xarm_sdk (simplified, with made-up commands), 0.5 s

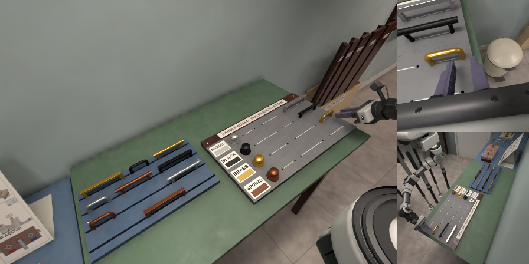R 535 -580 58, 76 -4 -65, -1 -100 5, 24. Base. Camera 310 203 613, 63 -32 -71, -53 -85 -8
arm.set_servo_cartesian([534.8, -580.2, 57.5, 175.3, -49.4, 2.8])
arm.set_gripper_position(189)
base.move(0.0, 0.0, 0.0)

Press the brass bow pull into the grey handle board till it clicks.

arm.set_servo_cartesian([533.4, -579.2, 89.8, 174.8, -47.9, 3.1])
